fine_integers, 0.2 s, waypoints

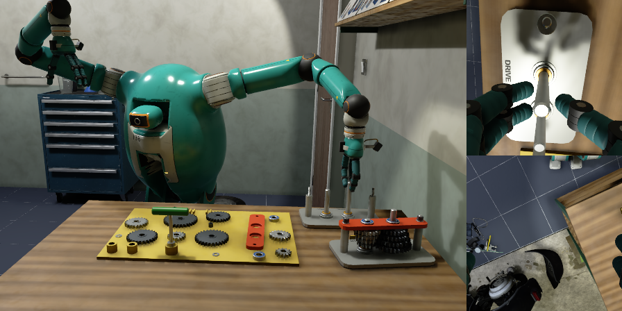R 315 -198 402, 0 0 -100, 0 100 0, 126, tips 0 -75 146, 12 74 147, -12 74 147. L 113 726 119, -2 0 -100, 90 43 -2, 20, tips 0 19 146, 12 -18 146, -12 -18 147. Base. Camera 1348 933 507, -87 -42 -24, -44 90 1
31455,-19784,40182,13,31404,16,12610,0,-7489,14558,1152,7362,14674,-1151,7363,14674,11261,72578,11927,-16751,-26396,131,1980,0,1894,14552,1151,-1774,14647,-1151,-1819,14652,0,0,0

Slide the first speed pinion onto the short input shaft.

31458,-19739,40125,13,31404,17,12610,0,-7487,14560,1151,7360,14675,-1152,7360,14675,13936,71659,15927,-16752,-26396,130,4486,0,3322,14553,1151,-3216,14648,-1152,-3228,14652,-37,25,7
